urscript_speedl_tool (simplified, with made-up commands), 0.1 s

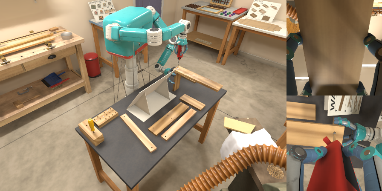R 292 658 1286, 1 100 1, -12 -1 99, 35, tips 0 -24 122, 24 0 122, 0 25 122, -25 0 122. L 300 895 1305, 72 -1 -69, 50 71 51, 108, tips 0 60 124, 61 0 124, 0 -61 124, -60 0 124. Base. Camera 1033, 0 65 76, 100 -1 0

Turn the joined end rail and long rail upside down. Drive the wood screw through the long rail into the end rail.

right: speedl(in_tool([0.001, 0.000, 0.007, 0.00, 0.00, 0.00]), a=5)
right: rq_move(213)
right: set_thumb([0.000, 0.000, 0.000])
right: set_index([0.000, 0.000, 0.000])
right: set_middle([0.000, 0.000, 0.000])
right: set_ring([0.000, 0.000, 0.000])
left: speedl(in_tool([0.000, 0.000, 0.000, 0.00, 0.00, 0.00]), a=5)
left: rq_move(67)
left: set_thumb([0.000, 0.000, 0.000])
left: set_index([0.000, 0.000, 0.000])
left: set_middle([0.000, 0.000, 0.000])
left: set_ring([0.000, 0.000, 0.000])
set_base([0.000, 0.000, 0.00])
